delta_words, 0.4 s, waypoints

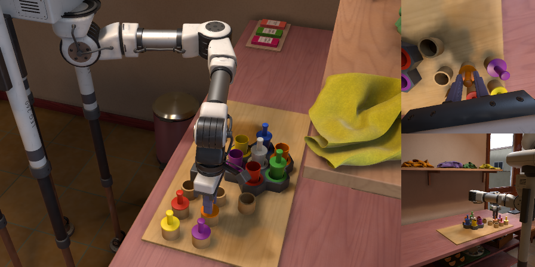R 22 815 742, 0 100 0, -31 0 -95, 25. Base. Camera 888, 0 62 78, 100 0 0

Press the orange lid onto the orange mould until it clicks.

R down 11 tipaway 0 close 6 B500500500
